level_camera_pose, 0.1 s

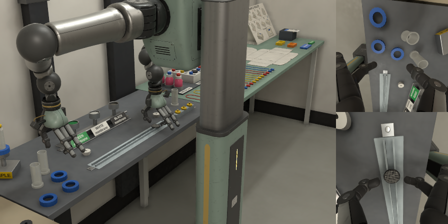R -62 780 1785, 0 100 -1, 84 0 -55, 49, tips 0 -34 130, 23 102 129, 0 33 132, -23 102 129. L -388 669 1334, 0 100 0, -84 0 54, 66, tips 0 42 141, 23 -103 129, 0 -41 142, -23 -101 131. Base. Camera 806, 0 38 93, 100 1 0
R484695696500600499584500445049t500500500i500500500m500500500r500500500 L403667584500600500416500554066t500500500i500500500m500500500r500500500 B500500500

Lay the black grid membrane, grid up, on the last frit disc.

R484696696500600499584500445050t500499500i500500501 Lt500501500i500501500r500497497
